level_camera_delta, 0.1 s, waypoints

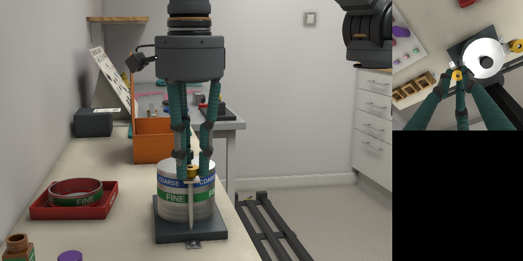R -11 205 619, 0 100 -1, -37 0 93, 26. Camera 325, 0 23 97, 100 1 0

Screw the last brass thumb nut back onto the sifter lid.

R500500501500487500510
